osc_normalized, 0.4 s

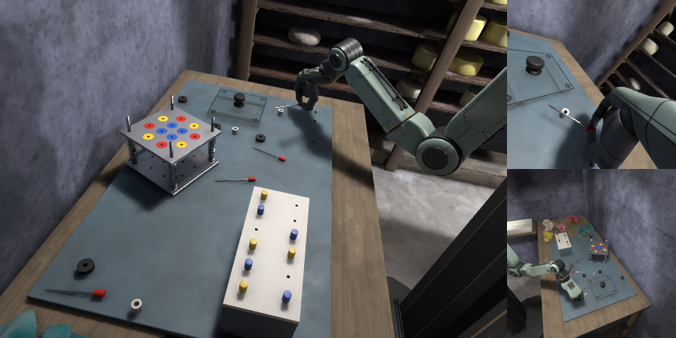R 488 -340 933, 0 0 -100, 43 -90 0, 1, tips 22 41 128, 25 68 131, 8 53 78, -14 51 69. Base. Camera 547 664 1493, 5 -75 -66, -98 -17 12

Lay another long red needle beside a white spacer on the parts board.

[0.009, 0.008, -0.015, 0.002, 0.007, -0.464, 0.99, 0.000, 0.000, 0.000, 0.000, 0.000, 0.000, 0.000, 0.000, 0.000, 0.000, 0.000, 0.000, 0.000, 0.000, 0.000]
